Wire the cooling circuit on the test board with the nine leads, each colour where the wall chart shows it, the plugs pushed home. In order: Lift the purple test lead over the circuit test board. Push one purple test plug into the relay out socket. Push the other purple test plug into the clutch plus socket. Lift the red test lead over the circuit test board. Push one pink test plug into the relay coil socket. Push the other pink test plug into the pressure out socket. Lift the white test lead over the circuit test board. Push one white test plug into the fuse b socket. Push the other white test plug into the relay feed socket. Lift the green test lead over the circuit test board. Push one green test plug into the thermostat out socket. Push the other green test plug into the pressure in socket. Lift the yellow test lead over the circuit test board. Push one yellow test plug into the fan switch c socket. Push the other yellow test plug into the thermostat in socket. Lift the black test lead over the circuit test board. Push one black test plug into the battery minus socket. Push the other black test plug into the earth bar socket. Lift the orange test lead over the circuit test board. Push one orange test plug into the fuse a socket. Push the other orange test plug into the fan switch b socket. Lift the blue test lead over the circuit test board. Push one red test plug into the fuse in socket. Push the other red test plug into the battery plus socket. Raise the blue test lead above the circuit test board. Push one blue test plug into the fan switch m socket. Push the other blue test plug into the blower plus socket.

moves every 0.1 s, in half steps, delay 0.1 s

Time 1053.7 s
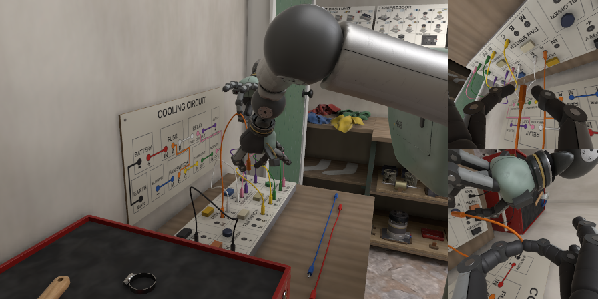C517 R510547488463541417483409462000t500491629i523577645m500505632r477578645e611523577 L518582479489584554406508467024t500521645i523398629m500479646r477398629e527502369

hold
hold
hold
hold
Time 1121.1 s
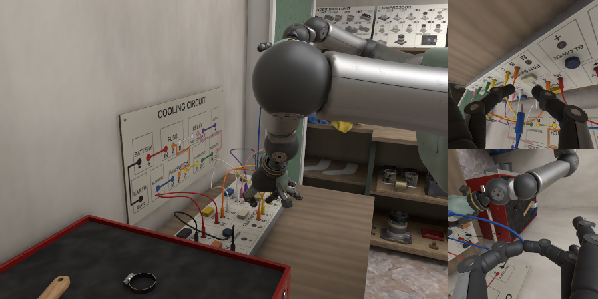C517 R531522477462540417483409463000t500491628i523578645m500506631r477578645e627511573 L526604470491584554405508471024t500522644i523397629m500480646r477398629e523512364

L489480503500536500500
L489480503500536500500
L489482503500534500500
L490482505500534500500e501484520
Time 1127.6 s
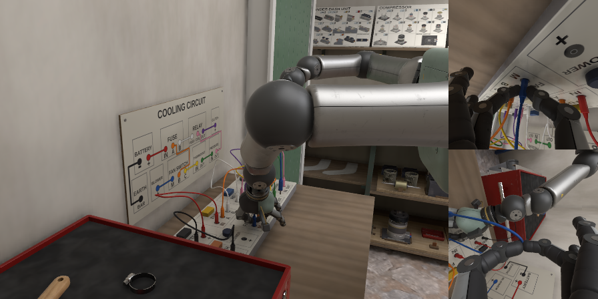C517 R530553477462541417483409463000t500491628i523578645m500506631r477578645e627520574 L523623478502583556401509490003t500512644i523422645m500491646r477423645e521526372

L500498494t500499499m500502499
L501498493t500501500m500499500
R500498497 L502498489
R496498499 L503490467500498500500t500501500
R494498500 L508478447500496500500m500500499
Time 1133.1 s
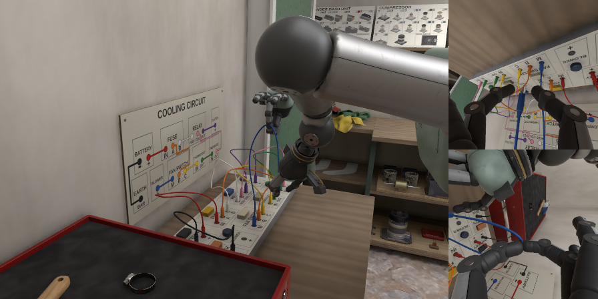C517 R529553477462541417483409463000t500491628i523578645m500506631r477578645e626520574 L540594468481583552412509454023t500521645i523398629m500480646r477398630e524504369

L492490514
hold
L501498499
hold
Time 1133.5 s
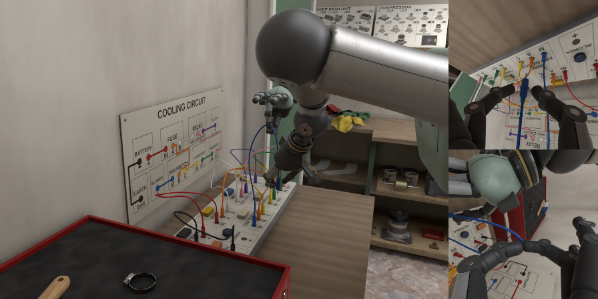C517 R529553477462541417483409463000t500491628i523578645m500506631r477578645e626520574 L538592472482584552412509454023t500521645i523398629m500480646r477398630e525503372

hold
L500498497t500499500
L497496497500498500500t500496500m500503500
Lt500495500m500504500
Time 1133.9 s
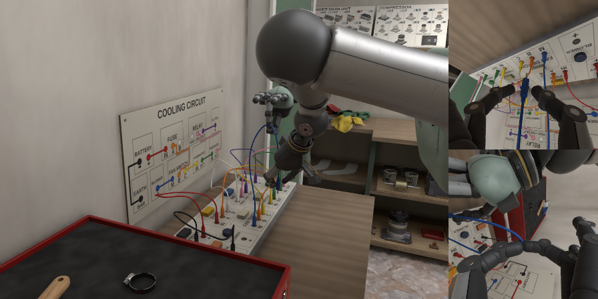C517 R529553477462541417483409463000t500491628i523578645m500506631r477578645e626520574 L538592472481583552412509454023t500521645i523398629m500480646r477398630e525503372

Lt500495500
L503500497t500495500m500504500
L503502497t500495500m500504500
Lt500495500m500504500
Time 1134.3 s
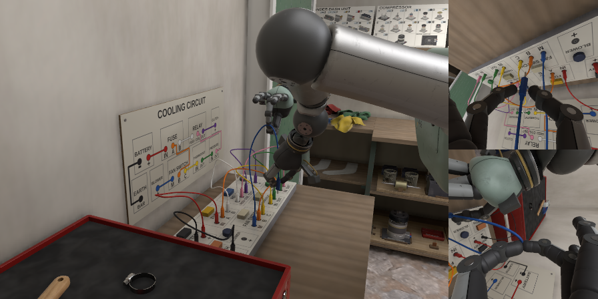C517 R529553477462541417483409463000t500491629i523578645m500506631r477578645e626520574 L537591472481584552412509453014t500516645i523398629m500484646r477398630e525503372

R498500496 L498502496t500495500m500504500
R483516486 L480512486500502500500t500495500m500504500e499508483
R462534476 L460526476t500492496i500502502m500513494r500501501
R445546465 L444536466500502500500t500483491i500505504m500527485r500504503
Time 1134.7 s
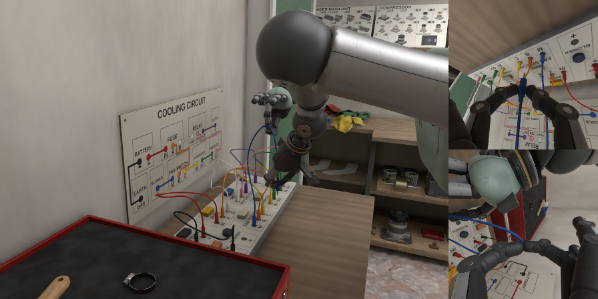C517 R528554477462540417483409463000t500491629i523578645m500506631r477578645e624521573 L536593471481584551412509454008t500512645i523398629m500487647r477398630e524503371

R437550459 L435542461499502501500t500477486i500506505m500536477r500506505
R438548461e424512470 L435544461497504500500i500506505r500506505
R442546465 L441544464t500477487i500506505m500535478r500506505
R455548472 L455548472500502500500i500507505r500506505
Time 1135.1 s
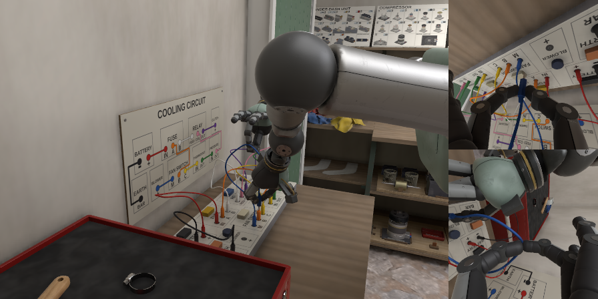C517 R514565469463541417483409463000t500491629i523578645m500506631r477578645e608524568 L522602464483584551411508456004t500510644i523403634m500488646r477403634e524511361

R468552478 L465552478i500507504r500507505e498532487
R483548489 L483546489i500507504
R496540499 L496538496i500507504
R503520500 L503522500i500507504
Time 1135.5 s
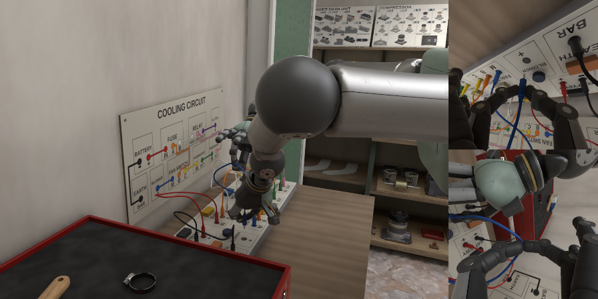C517 R506576464463541417483409463000t500491629i523578645m500506631r477578645e599528563 L514613459483585551410509456003t500510644i523412639m500488646r477412640e524517357

R503504500 Li500507504
Li500507503
hold
L501500499
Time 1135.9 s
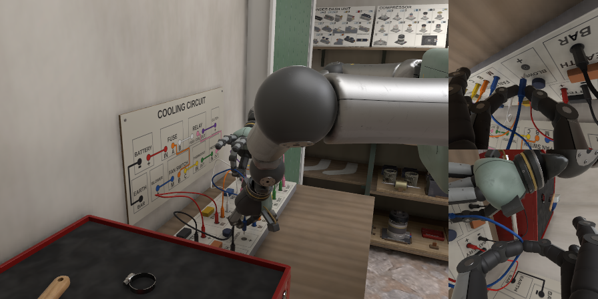C517 R506579464462541417483409463000t500491629i523578645m500506631r477578645e598530563 L515616460483585551410508456003t500510644i523421644m500488646r477414642e524520357

R500504500503500500500 L503504494497500500500
R497510503507500498500 L505510491
R496514504510500498500 L504510496
R493516504513500498500 L501510499
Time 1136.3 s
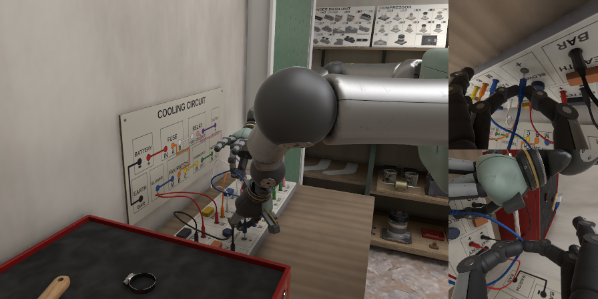C517 R505581465463544418482410460000t500491629i523578645m500506631r477578645e598530563 L515618459483585550410508456003t500510644i523423645m500488646r477414642e523520357

R490520505514500497500 L500506503
R490522505515502495500 L500504503
R490524507517502497500 L501504501
R490524507517500497500 L501504499
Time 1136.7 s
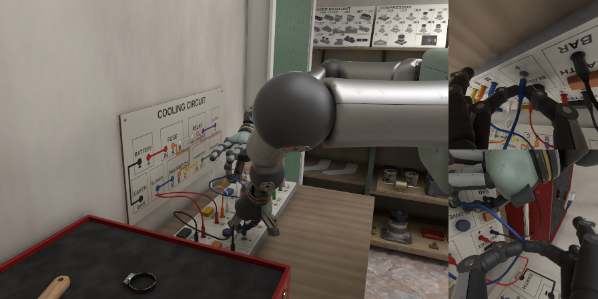C517 R503586467464553424480415451000t500491629i523578645m500506631r477578645e594527561 L514620459483585550410508456003t500510644i523423645m500488646r477414642e523521358

R490524507517500497500e474482484 L503508497
R490524505517500497500e473480480 L503512497
R489524506517502497500 L503514497
R489524506517502497500 L503518494
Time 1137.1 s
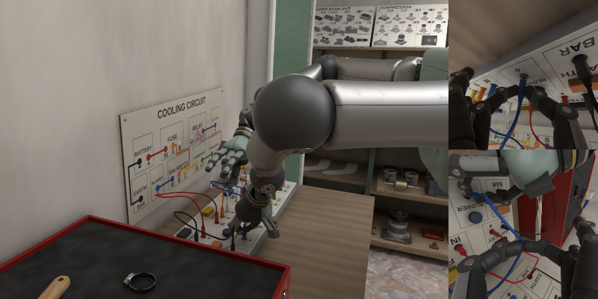C517 R500592468465563431478423441000t500491629i523578645m500506631r477578645e590524557 L515621459483585550410508456003t500509644i523423645m500488646r477414642e523522358

R490524507514502497500 L503518494
R492520506514500497500 L503520494
R492520506514500497500 L504524493
R490516505513502498500 L504526493
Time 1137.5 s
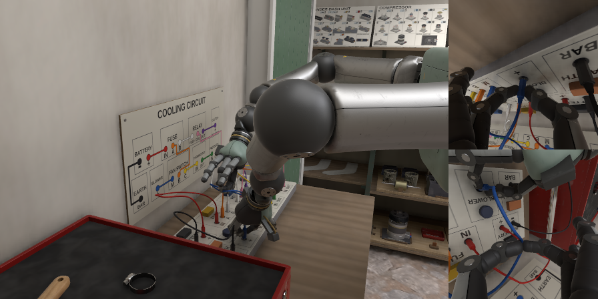C517 R498597470466571438475430433000t500491629i523578645m500506631r477578645e585522554 L515622459483585551410508456003t500509643i523423645m500488646r477414642e523524358

R492516503510500498500 Lt500479489
R494514503510500498500 Lt500478488
R494514503510500498500 L504510493
R496510502507500498500 L504502496
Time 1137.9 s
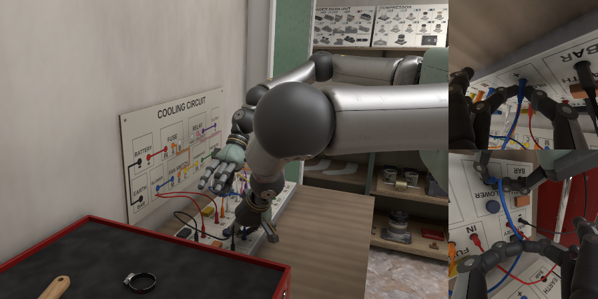C517 R496601471467576444474436428000t500491629i523578645m500505631r477578645e582521551 L514623459483584551410508456003t500509643i523423645m500488646r477414642e523524358

R496508502507502498500 L504496496
R497506500507502498500 L504492496
R500502500 L503496497
L503498497
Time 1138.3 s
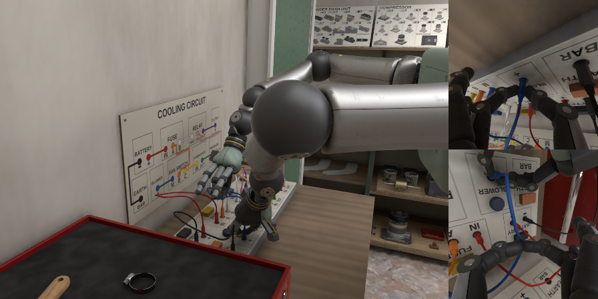C517 R495603472468579448472440425000t500491629i523578645m500505631r477578645e580520548 L515623459483585550410508456004t500509644i523423645m500488646r477414642e523524358

hold
hold
hold
R503498497506500497500t500504499i500502499m500491496r500502499 Lt500488494m500519491r500499499
R501496496514500494500t500491509i500512494m500507507r500511495 L501498496t500501500m500501500r500499500
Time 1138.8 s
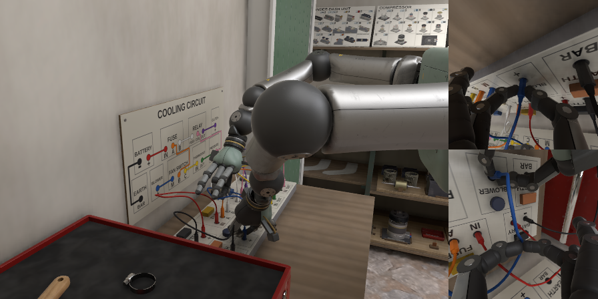C517 R495603472468579448472440425000t500491629i523578645m500505631r477578645e579520548 L515623459483585550410508456003t500509644i523423645m500488646r477414642e523524358

R501494496517502494500t500471515i500514492m500526513r500518490 L503498494m500499500
R503496497517502494500t500465514i500517489m500535513r500517489 L504496490r500499499
R501494499518502492500i500513491m500531509r500513491 L509488473t500501500m500501499e505486480
R501492499518502492500i500511492r500509492e475472460 L517476453t500502500i500498499m500501499r500498499
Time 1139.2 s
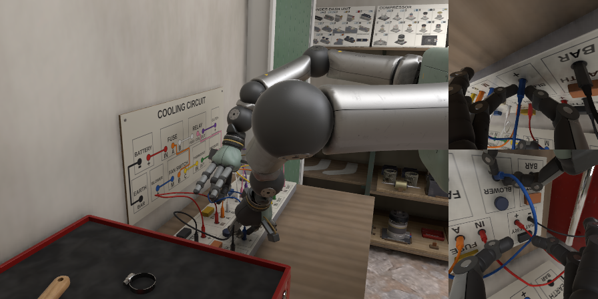C517 R495603472471586457469449419038t500471642i523591638m500526643r477593637e576516543 L515623458483585550410508456008t500511644i523423645m500485647r477414642e523524357

R501492496517502494500i500507494r500506495e476470458 L521458440t500507500i500493497m500496500r500495497
R501492496517502494500i500503497e476478458 L523444431t500510501i500487493m500494501r500490493
R501492499518502492500t500500499e476480455 L523436431t500509501i500486492r500490492
R501490499518502492500i500503497 L524434440i500487491r500492494
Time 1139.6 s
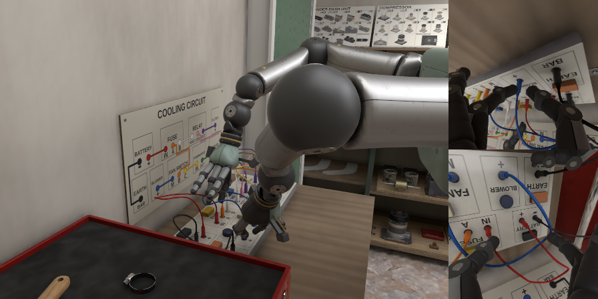C517 R495602472476592469465462414071t500455645i523601631m500543647r477603629e571510535 L519614446483585550410508456015t500516644i523416642m500483646r477409639e528517344

R501490499517500494500 L530440462500496500500i500490493r500495496
R503490500517500494500i500504496 L535450486500492500500i500492495
R501488501518502495500 L533482532500488500500r500495496
R501488501518502495500i500504496 L528512570501484501500i500496497r500495495
